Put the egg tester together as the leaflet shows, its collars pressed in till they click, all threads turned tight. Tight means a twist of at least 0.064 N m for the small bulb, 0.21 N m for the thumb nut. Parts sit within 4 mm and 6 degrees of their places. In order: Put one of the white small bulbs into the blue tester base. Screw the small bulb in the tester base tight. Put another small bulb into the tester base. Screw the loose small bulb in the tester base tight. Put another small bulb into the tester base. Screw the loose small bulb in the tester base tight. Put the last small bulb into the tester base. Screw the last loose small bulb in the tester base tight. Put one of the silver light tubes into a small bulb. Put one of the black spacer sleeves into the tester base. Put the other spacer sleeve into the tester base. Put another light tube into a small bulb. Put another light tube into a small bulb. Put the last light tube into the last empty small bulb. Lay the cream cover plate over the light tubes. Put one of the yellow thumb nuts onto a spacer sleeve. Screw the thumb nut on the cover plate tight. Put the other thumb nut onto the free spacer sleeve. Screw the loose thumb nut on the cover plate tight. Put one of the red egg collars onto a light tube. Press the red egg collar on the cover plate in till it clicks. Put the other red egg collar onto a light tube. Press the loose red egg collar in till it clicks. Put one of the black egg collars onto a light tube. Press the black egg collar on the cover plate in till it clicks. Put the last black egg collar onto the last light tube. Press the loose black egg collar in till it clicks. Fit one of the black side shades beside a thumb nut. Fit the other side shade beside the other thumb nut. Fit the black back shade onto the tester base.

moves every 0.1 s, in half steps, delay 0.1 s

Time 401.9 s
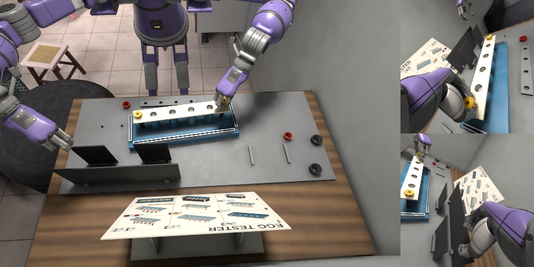C560 R401641322500600500588500452038t515520624i524573626m506574625r490540566e363605401 L523660374500600500566500575023t515474624i524437625m507436625r490459559e577609455

L500506500
hold
hold
hold
L501504502t500490497i500504499m499505498r500499499
L501510502t500488497i499505499m499506498r500499498
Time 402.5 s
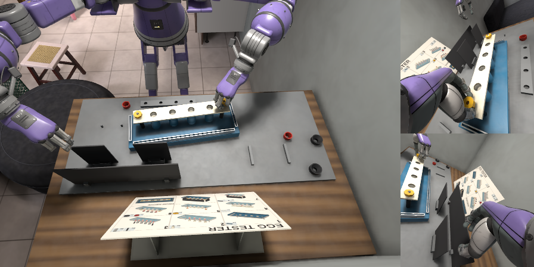C560 R401641322500600500588500452038t515520624i524573626m506574625r490540566e363605401 L523661374500600500566500575023t515474624i524437625m507436625r490459559e577609455

L501512502r500499498
L501512502500506500500r500499498
L503508501499536498500m500507498e496496482
L503506501501568497500e491492465
L503506501502590499500
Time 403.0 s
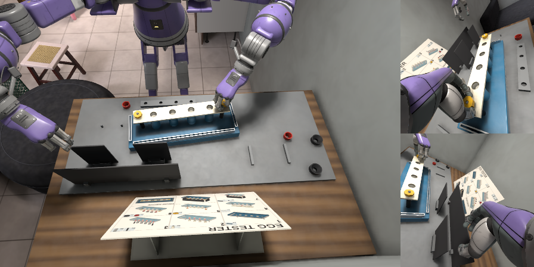C560 R401641322500600500588499452038t515520624i524573626m506574625r490540566e363605401 L523663374500600499574500567021t515473624i524437625m506436625r490457557e577609454

L503506501502602499500
L503506501502608499500
L502506499502610499500e456498410
L500506500502612499500
L500504500502612499500
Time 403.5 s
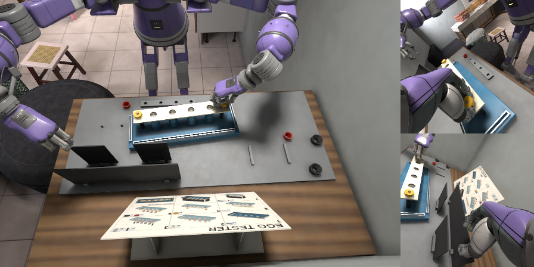C560 R401641322500600500588500452038t515520624i524573626m506574625r490540566e363605401 L523663375501600499599499483021t515473624i524437625m506436625r490457556e570609435

L500504500502592499500t499495499i500503499m500503499e452502435
L500504500502562499500t500499500i500499500m500499500
L500504500502514499500t500501500
L499504498499452498500i500498500m500498500e524500530
L500504500499412498500t499502500i500497500m500497500
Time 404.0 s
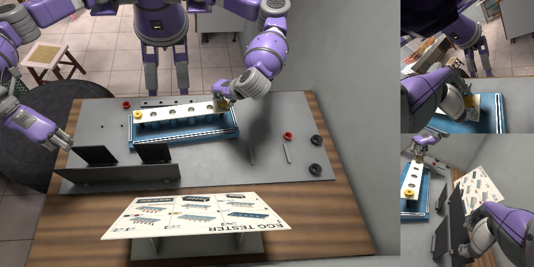C560 R401641322500600500588500452038t515520624i524573626m506574625r490540566e363605401 L523663375500600500567500426023t516474624i524437625m506436625r490457556e560609422

L501500502500396500500i500497500m500497500e553494578
L500498500499396503500t500503500i500496500m500496500
L500498500498396501500
L500500500498396501500t500501500i500496500m500497500r500502504
L500498500498396501500r500501505
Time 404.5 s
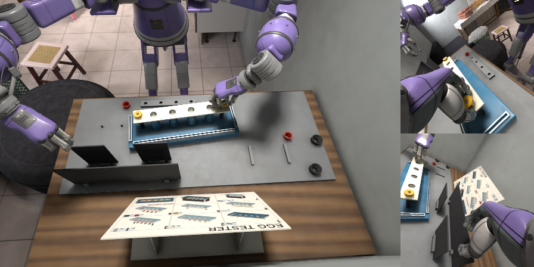C560 R401641322500600500588500452038t515520624i524573626m506574625r490540566e363605401 L523664375501600500600499508032t516477624i524431626m506430625r490457556e572609441

L500498500499400503500r500501505
L498498501499408503500r500501504
L498500501498412501500m501500500r500501504
L498500501498414501500r500501503
L500498500498414501500e501492497
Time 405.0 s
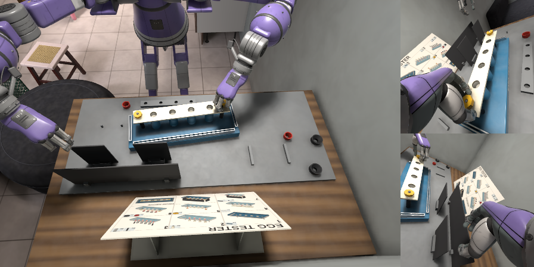C560 R401641322500600500588500452038t515520624i524573626m506574625r490540566e363605401 L523664375501600501563499578034t516478624i524429625m506429625r490459563e577609456

L499498498500408500500r500500501
L499498498499402498500
L499502498499398498500
L499500498497396499500e466484410
L499500498499394498500
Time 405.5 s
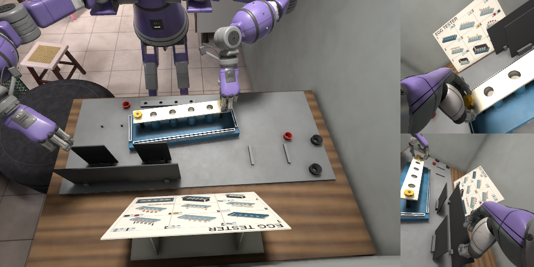C560 R401641322500600500588500452038t515520624i524573626m506574625r490540566e363605401 L523664375500600501484499599034t516478624i524429625m507429625r490459566e575607447

L502500499501398497500
L500500500502396499500e440494407
L498502501502398499500i500501500m500501500e438474419
L498498501502416499500t499496500i500505500m500505500e448464440
L500494500501442497500e462466461
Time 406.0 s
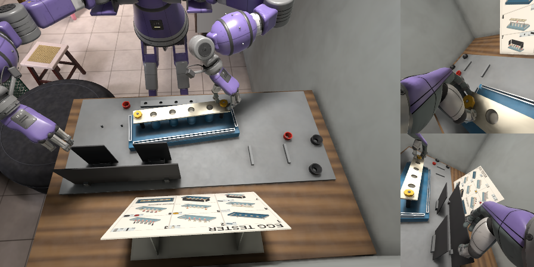C560 R401640322500600500588500452038t515520624i524573626m506574625r490540566e363605401 L523664374499600499410500544034t516478624i524429625m507429625r490459566e562604424

L501496502502470499500t500496500i500506500m500505500
L501498502502490499500t500496500i500506500m500505500
Lt500501500i500506500m500505500
Lt500499500i499502500m500501500
L498500501t500493499i499503499m500501499r500500499
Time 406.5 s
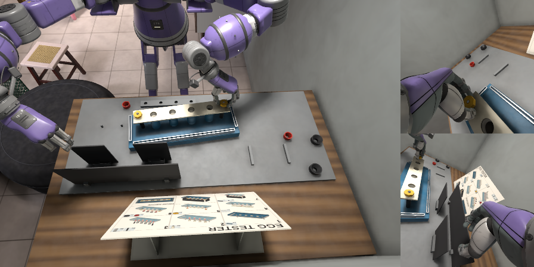C560 R401641322500600500588500452038t515520624i524573626m506574625r490540566e363605401 L523663374500600500400500509024t515475625i525436626m507436626r490459566e557599419

L498500501500530500500t501488497i499504498m499503498r500500497e507478514
L500502500500572500500t501488497i499506498m499505498e527472539
L500500500501596502500t501488497i499508498m500506498r500500497
L501500502501602502500r500500497
L501500502500604500500t500489497
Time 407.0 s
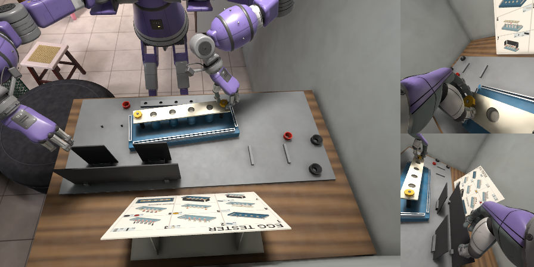C560 R401641322500600500588500452038t515520624i524573626m506574625r490540566e363605401 L523663374500600500413500550022t516473624i524435626m506435625r490459563e562596426

L498500501500602500500r500500497
L498500501500602500500
L499500503501606502500r500499497
L501500502501600502500
L501500502501592502500
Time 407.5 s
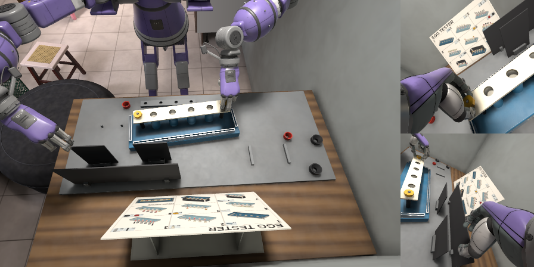C560 R401641322500600500588500452038t515520624i524573626m506574625r490540566e363605401 L523663374501600501500499600022t515472624i524436626m507435625r490459558e575603450

L499500503501586502500r500499499
Re499500498 L499500503501584502500e502498506
L501500502501584502500
L500498500501584502500
Re501498502 L500500500503586501500e488506457
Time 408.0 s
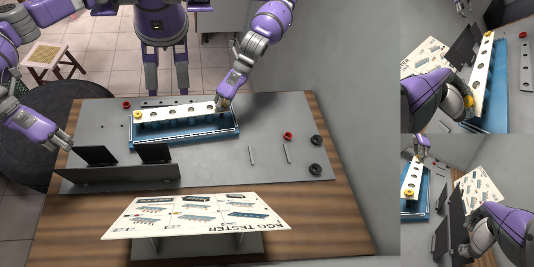C560 R401641322500600500588500452038t515520624i524573626m506574625r490540566e363605401 L523663374501600500571499570022t514472624i524436626m507435625r490458556e577605455

L501500502503592501500
L501500502501600502500
L501500502500604500500
L498500501500604500500e457496414
L498500501502604499500
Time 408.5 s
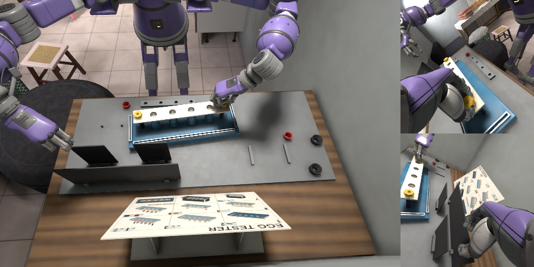C560 R401641322500600500588500452038t515520624i524573626m506574625r490540566e363605401 L523663374500600500599500489022t514473624i524437626m507435625r490458556e571606439

L500498500501604497500e445492420
L500498500499586498500t501494499i499503499m500503499
L500498500499560498500t500499500i500499500m500499500
L501500502499512498500t499501500
L501500502499450498500t499501500i500498500m500498500e527496533
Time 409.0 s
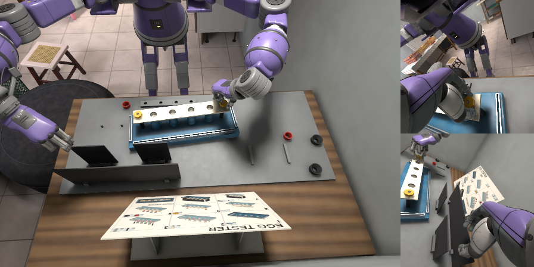C560 R401641322500600500588500452038t515520624i524573626m506574625r490540566e363605401 L523663374500600500566500425024t515475624i524436626m507435625r490458556e560606421

L501500502500410500500t499501500i500498500m500497500
L503500501500396500500t500502500i500497500m500497500
L502498499500394500500t500504500i500493500m500495500r500501503e550500584
L499498498500394500500t501502500i500495500r500501505
L500500500498394501500t501500500r500501505
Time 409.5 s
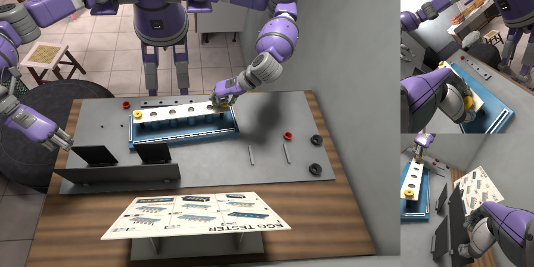C560 R401640322500600500588499452038t515520624i524573626m506574625r490540566e363605401 L523663375501600501600499497033t514478624i524430626m507430625r490458558e570606436

L500500500498398501500r500501505
L500498500496404501500r500501505
L500498500496408501500
Re500502500 L500498500498416501500e509496535
L498500501498418501500
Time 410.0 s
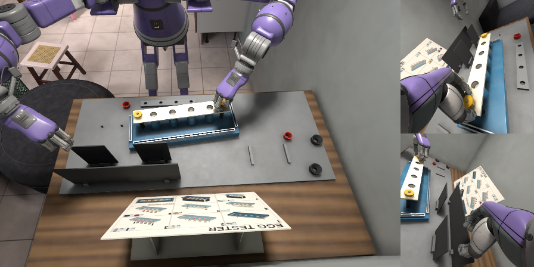C560 R401641322500600500588499452038t515520624i524573626m506574625r490540566e363605401 L523663375501600500565499576034t515478624i524429626m507429625r490460566e577607454

L497500499498416501500
L500500500500414500500
L499498498500406500500
L499500498498398501500
L499500498497394499500
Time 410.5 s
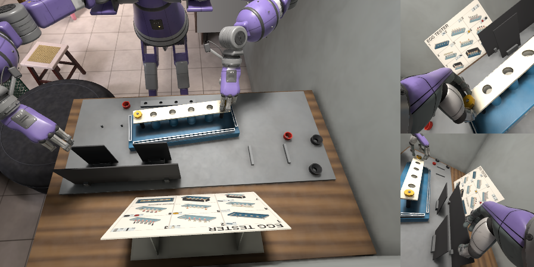C560 R401641322500600500588500452038t515520624i524573626m506574625r490540566e363605401 L523663375500600501489499599034t515478624i524429626m507429625r490460566e576606452

L499500498499396498500
L497500499502396499500e447476398
L500500500502396499500
L500500500501394497500e437480412
Re500504500 L499502503502408499500t500495500i500507500m500505500e441472433
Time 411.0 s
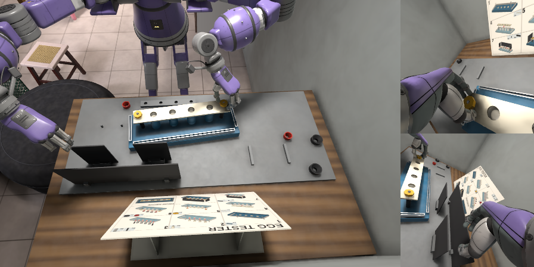C560 R401641322500600500588500452038t515520624i524573626m506574625r490540566e363605401 L523663374499600499418500557034t515478624i524429626m507429625r490460566e565602429

Re500494500 L498500501502438499500e457466460
L500500500502464499500t500495500i500507500m500505500
L501500502t500499500i499502499m500505500
L501500502502496499500t500501500m500505500
Lt500499500i499503500m500501500
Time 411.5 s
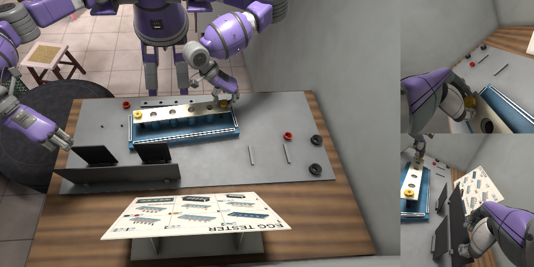C560 R401641322500600500588500452038t515520624i524573626m506574625r490540566e363604401 L523663374500600499400500509025t515474625i524435626m507435626r490460566e556597419

Lt501493499i500505500m500501499
L498500501500520500500t501489497i500507498m499503498r500500497
L500502500500560500500t501487497i499508498m499505498e527490533
L500502500500590500500r500500497
L500500500500602500500r500500497
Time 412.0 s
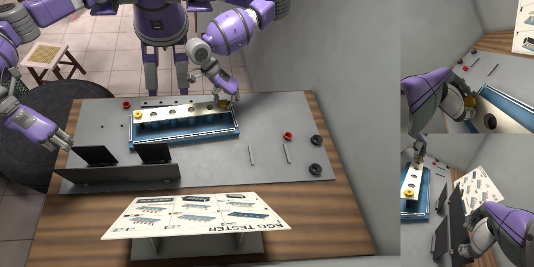C560 R401641322500600500588499452038t515520624i524573626m506574625r490540566e363604401 L523663374500600500407500536022t515473624i524436626m506436625r490460563e558596422

L500500500500604500500i499508497e560516586
L498500501500602500500r500500497
L498500501501602502500
L498500501501604502500r500499497
L499500503501600502500e527524578
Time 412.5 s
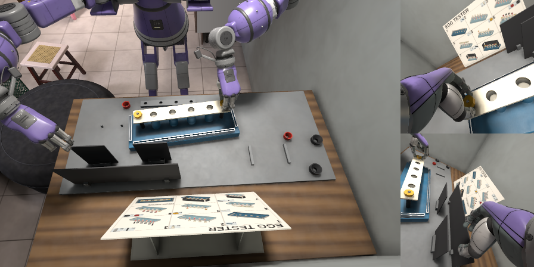C560 R401641322500600500588500452038t515520624i524573626m506574625r490540566e363604401 L523664374501600501476499597022t515472624i524435626m506436625r490460559e573600444

L499500503501592502500
L499500503501588502500r500499498
L498500501501584502500
L498500501501582502500
L498500501501584502500e497506475
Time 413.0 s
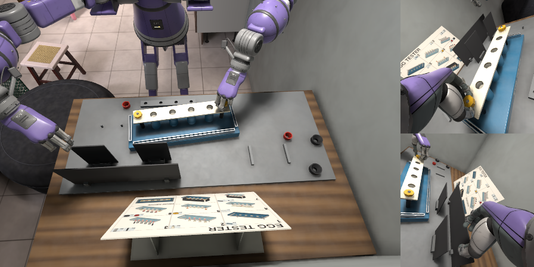C560 R401641322500600500588500452038t515520624i524573626m506574625r490540566e363604401 L523664374501600500556499583022t514472624i524435625m506435625r490458556e577605456

L499500503501590502500
L499500503501594502500
L499500503502600499500
L498500501502602499500
L498500501502606499500
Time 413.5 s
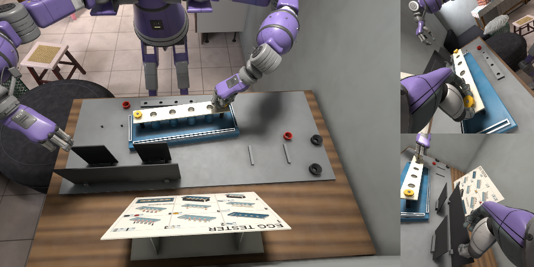C560 R401641322500600500588500452038t515520624i524573626m506574625r490540566e363605401 L523664374501600500597499522022t514472624i524436625m506435625r490458556e574605444

L499500503500604500500e452494418
L499500503502604499500
L501500502502594499500t501493498i499504499m500502499r500499500
L501498502501566497500t500498500i500501500m500500499r500499500
L501498502501524497500t499500500i500499500m500499500r500501500
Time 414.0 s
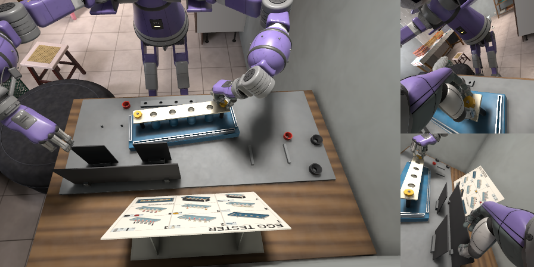C560 R401641321500600500588500452038t515520624i524573626m506574625r490540566e363604401 L523664374499600500572501430022t514474624i524436625m506437625r490457556e561606423

L501500502499462498500t499500500i500498500m500498501r500501500e518492521
L503500501499416498500t500501500i500497500m500497501
L503500501499398498500t500501499i500496500m500496500
L502500499500394500500t501504500i500494500m500494500r500501503
L502500499500394500500t501502500r500501505e547500587
